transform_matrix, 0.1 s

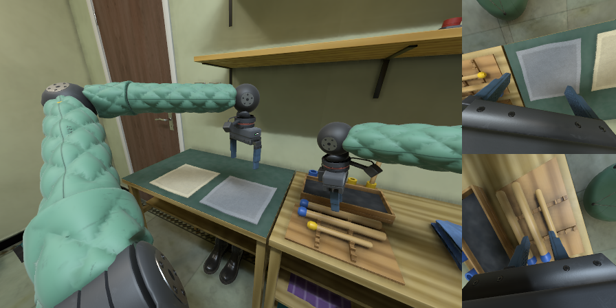R 630 232 124, 16 -15 -97, -96 -26 -12, 39. L 480 499 214, 0 0 -100, 0 100 0, 110. Base. Camera 114 81 455, 55 75 -37, 80 -59 0
right matrix: 0.240 -0.957 0.164 0.630 -0.952 -0.265 -0.151 0.232 0.188 -0.120 -0.975 0.124; gripper: 0.039
left matrix: -1.000 -0.001 -0.002 0.480 -0.001 1.000 -0.002 0.499 0.002 -0.002 -1.000 0.214; gripper: 0.110
base: 0.000 0.000 0.000

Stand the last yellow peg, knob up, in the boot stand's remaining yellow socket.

right matrix: 0.324 -0.933 0.157 0.610 -0.894 -0.356 -0.271 0.231 0.309 -0.053 -0.950 0.112
left matrix: -1.000 -0.001 -0.003 0.480 -0.001 1.000 -0.001 0.499 0.003 -0.001 -1.000 0.214
